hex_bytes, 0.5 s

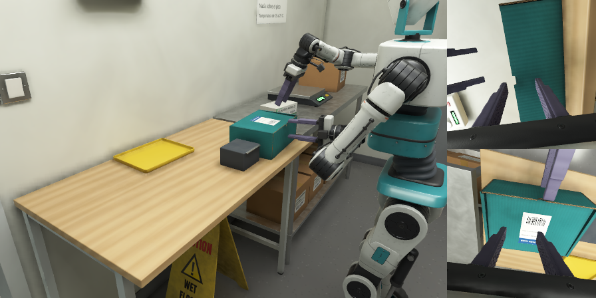R 247 336 1344, -33 92 20, -52 0 -86, 61. L 282 437 1268, -86 7 51, 6 100 -4, 56. Base. Camera 536, 0 38 92, 100 1 0

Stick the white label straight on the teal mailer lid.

7C268369980B8077F47F87DD7E97F280080080087B800800800
